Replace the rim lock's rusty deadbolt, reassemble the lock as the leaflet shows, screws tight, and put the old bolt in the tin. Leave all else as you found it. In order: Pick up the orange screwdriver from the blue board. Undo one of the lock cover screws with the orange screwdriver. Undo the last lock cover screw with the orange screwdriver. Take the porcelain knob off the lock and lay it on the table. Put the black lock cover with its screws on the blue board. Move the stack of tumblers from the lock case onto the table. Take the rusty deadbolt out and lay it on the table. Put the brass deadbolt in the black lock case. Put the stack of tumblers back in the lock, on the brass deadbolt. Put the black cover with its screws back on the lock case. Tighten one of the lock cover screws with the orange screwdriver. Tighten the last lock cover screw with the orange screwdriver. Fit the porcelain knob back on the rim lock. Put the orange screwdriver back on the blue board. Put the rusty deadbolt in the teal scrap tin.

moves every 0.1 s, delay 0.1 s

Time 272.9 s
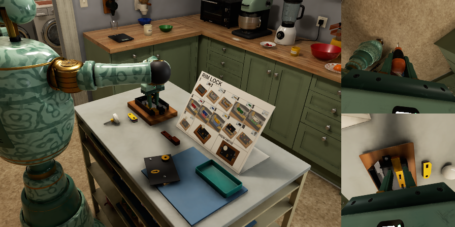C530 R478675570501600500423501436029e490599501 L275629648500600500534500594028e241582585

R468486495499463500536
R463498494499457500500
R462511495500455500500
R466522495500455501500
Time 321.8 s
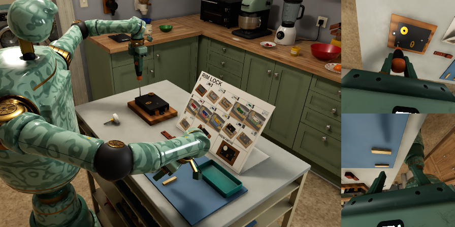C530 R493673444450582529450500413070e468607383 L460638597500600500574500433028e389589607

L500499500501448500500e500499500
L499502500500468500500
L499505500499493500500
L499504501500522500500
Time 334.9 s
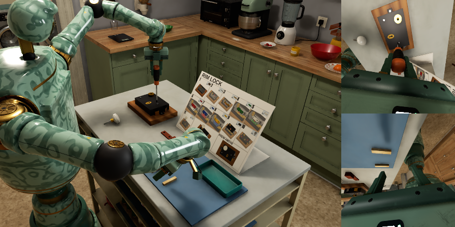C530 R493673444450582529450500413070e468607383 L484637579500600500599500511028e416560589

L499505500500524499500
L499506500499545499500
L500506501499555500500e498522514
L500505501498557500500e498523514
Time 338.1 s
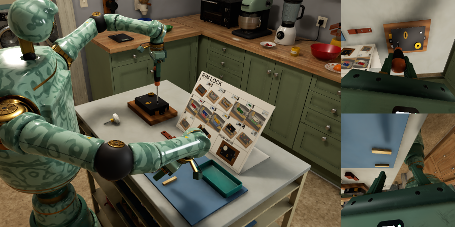C530 R493673444450582529450500413070e468607383 L484637580500600500451500587028e415577598

L499499501500444501500
L499500501500444500500e499490497
L498499501501444500500
L498499500501444501500
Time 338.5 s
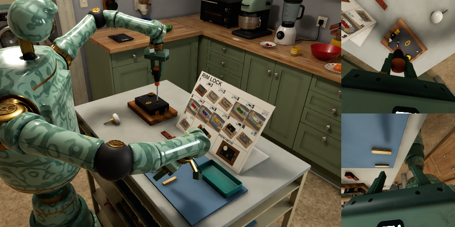C530 R493673444450582529450500413070e468606383 L484637580500600500402500520028e414572596

L499499500501444501500
L499500500500444501500e500487493
L498500500500443501500
L498499499501444501500
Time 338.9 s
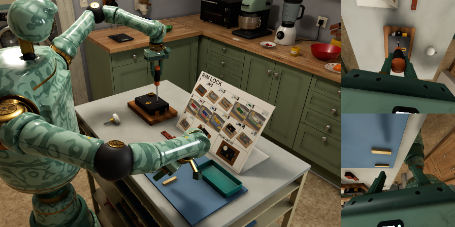C530 R493673444450582529450500413070e468607383 L484637580500600500421500439028e415566593

L498499499501444501500
L498499499501444501500e501490493
L499499499501443501500e500498499
L499500500500444501500e501500500
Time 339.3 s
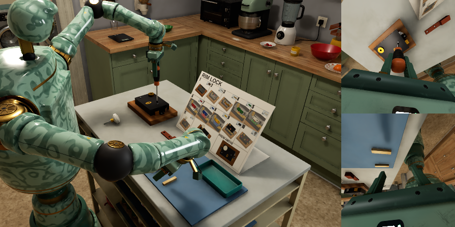C530 R493673444450582529450500413070e468607383 L484637579500600500495500400028e415561590

L499500500500444501500e500502501
L499500499501444501500e501503501
L499500499501443501500e501501500
L499500499500443501500e501499499
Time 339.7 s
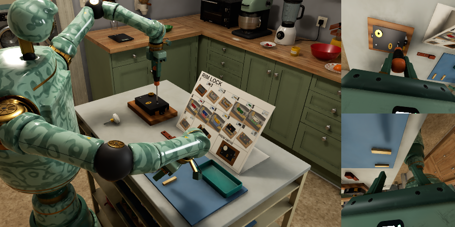C530 R493673444450582529450500413070e468607383 L484637579500600500573500431028e415561590

L500500499500444501500e501499499
L500500500501444501500e502500499
L500500500501447501500e501500499
L500503500500467501500
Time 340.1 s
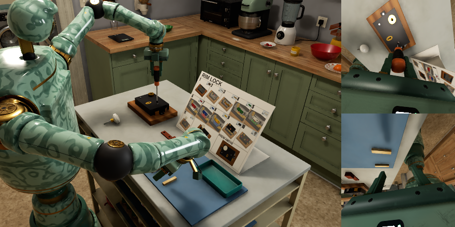C530 R493673444450582529450500413070e468607383 L484637579500600500600500508028e416561590

L499505500500493500500
L498504500500523500500
L498503500500547501500
L498503501499556501500
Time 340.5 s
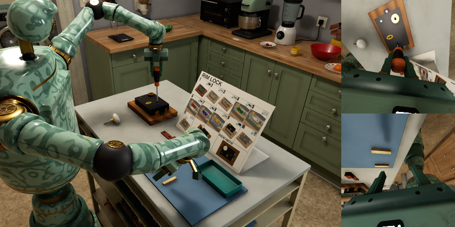C530 R493673444450582529450500413070e468607383 L484638579500600501598500482028e415564592

L498503501499558501500e497521513
L497503501499559500500
L498503502499558500500
L498503502500558501500
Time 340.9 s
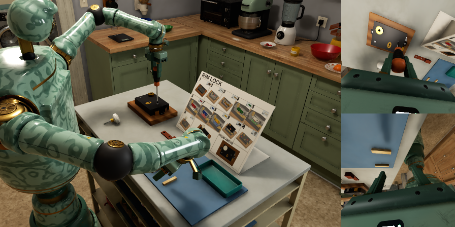C530 R493673444450582529450500413070e468606383 L484638579501600500551500414028e414571596

L499503502500559501500
L499503502500559501500
L499503502500559500500
L499503501500559500500e500515505
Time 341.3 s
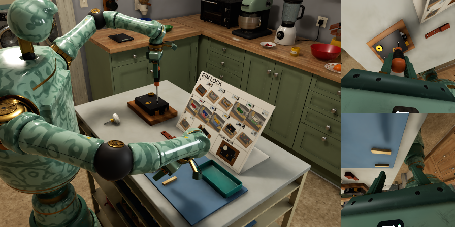C530 R493673444450582529450500413070e468606383 L484638580500600500465500406028e414576598

L500503501500559500500
L500503501500559500500
L500503501500558500500
L500503501500558500500e500504501
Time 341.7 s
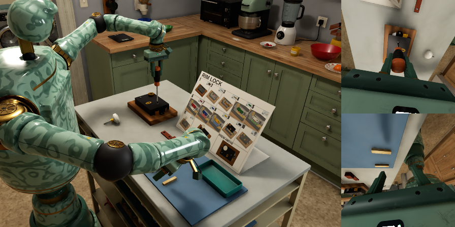C530 R493673444450582529450500413070e468607383 L484638580500600500406500466028e414580599

L500503501500559500500e500500500
L500503500500559500500
L500503500500559500500e501502500
L500503500500558500500e501499499
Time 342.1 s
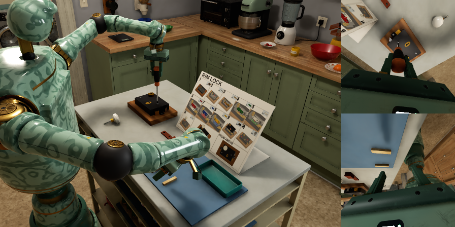C530 R493673444450582529450500413070e468607383 L484638580500600500414500551028e415580599

L500503500500558500500
L499503499500559500500e500500500
L499503500499554500500
L499503500500535500500
